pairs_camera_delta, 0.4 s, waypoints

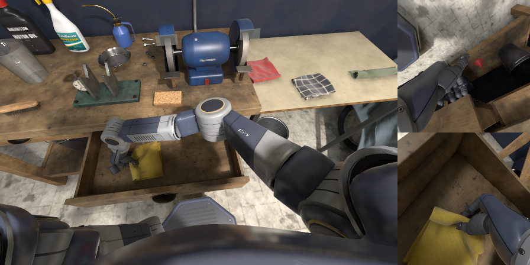R -278 132 673, 36 42 83, -92 28 26, 2, tips 16 36 126, 22 53 127, 4 54 127, -13 49 123, -28 49 109. L -447 339 586, -23 -85 48, 0 -49 -87, 0, tips 64 -96 80, 20 -33 103, 5 -36 101, -8 -31 95, -22 -29 72. Base. Head -8 60. Camera 1391, 0 -50 -87

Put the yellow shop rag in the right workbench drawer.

R: position x=-62 y=+8 z=-1 rotation rx=+0.1 ry=-0.6 rz=+0.2 grip=-2 thumb thumb_x=+2 thumb_y=+30 thumb_z=-12 index index_x=-2 index_y=-16 index_z=-6 middle middle_x=+0 middle_y=-8 middle_z=-4 ring ring_x=+0 ring_y=-2 ring_z=-1 little little_x=+0 little_y=+0 little_z=+0 | L: position x=+0 y=+0 z=+0 rotation rx=-0.3 ry=+0.2 rz=-0.1 thumb thumb_x=+0 thumb_y=+0 thumb_z=+0 index index_x=+0 index_y=+0 index_z=+0 middle middle_x=+0 middle_y=-1 middle_z=+0 ring ring_x=+0 ring_y=+0 ring_z=+0 little little_x=+0 little_y=+0 little_z=+0 | base forward=+0 left=+0 turn_left=+0.0
